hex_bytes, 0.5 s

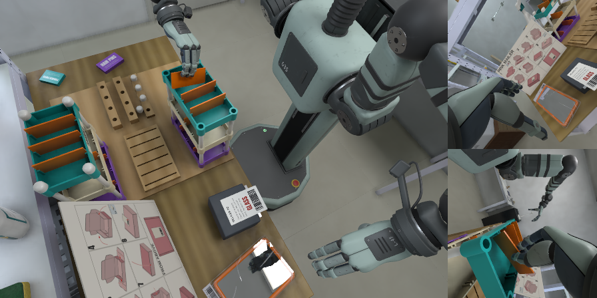R -51 498 461, -1 87 -50, 66 -37 -65, 1, tips 13 33 105, 18 46 106, 3 46 105, -10 45 102. L 239 458 39, 0 100 0, 91 0 41, 81, tips 13 10 103, 18 -89 104, 3 -89 105, -11 -90 102. Base. Camera 1576, 7 90 44, 100 -8 0

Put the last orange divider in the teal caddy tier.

7CA82B78A800800800FE680C85D7D98027E27F57FF7FC7EC8007C7800800800800800800800000800800800800800800800800800800800800800800800
